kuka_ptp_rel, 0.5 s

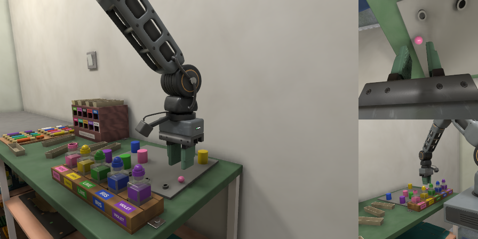R joints 16 37 101 0 42 -16, 510 -130 66, 0 0 -100, 1 100 0, 28. Torso joints 509. Base. Camera 143 -418 250, 77 61 -18, 62 -78 -1

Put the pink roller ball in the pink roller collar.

PTP_REL {A1 -0.01, A2 4.45, A3 -0.15, A4 0.02, A5 -4.33, A6 -0.02}
